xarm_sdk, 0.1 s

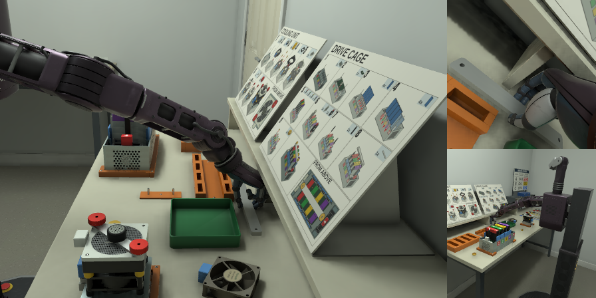R 699 -186 13, 4 0 -100, 100 0 4, 21, tips 12 20 105, 20 54 106, 5 54 106, -8 34 56, -18 33 50. Base. Camera 531 -954 458, 12 92 -37, 99 -10 6
arm.set_servo_cartesian([699.0, -185.8, 13.3, 177.8, -0.2, 89.8])
arm.set_gripper_position(225)
arm.move_thumb(12.3, 20.0, 104.8)
arm.move_index(20.1, 53.8, 105.9)
arm.move_middle(5.0, 54.1, 105.6)
arm.move_ring(-8.4, 34.1, 55.6)
arm.move_little(-18.2, 33.1, 50.3)
base.move(0.0, 0.0, 0.0)

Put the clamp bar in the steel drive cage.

arm.set_servo_cartesian([699.1, -186.1, 11.8, 177.8, -0.1, 89.9])
arm.set_gripper_position(69)
arm.move_thumb(13.3, 28.0, 103.8)
arm.move_index(19.1, 47.8, 104.9)
arm.move_middle(5.0, 52.1, 104.6)
arm.move_ring(-8.5, 34.2, 55.0)
arm.move_little(-18.0, 32.7, 49.9)
